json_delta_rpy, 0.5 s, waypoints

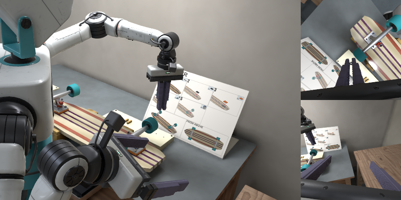R 365 -339 333, 81 41 -43, 36 -91 -19, 128. L 545 133 211, 1 1 -100, -100 -3 -1, 9. Base. Camera 151 -827 748, 30 84 -44, 95 -30 8

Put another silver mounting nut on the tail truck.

{"right": {"position": {"x": 0.0, "y": -0.1, "z": 0.0}}, "left": {"position": {"x": -34.5, "y": -36.7, "z": -0.2}, "rotation": {"roll": 0.1, "pitch": 0.6, "yaw": 16.5}, "grip": 0.05}, "base": {"forward": -0.1, "left": 0.0, "turn_left": 0.0}}
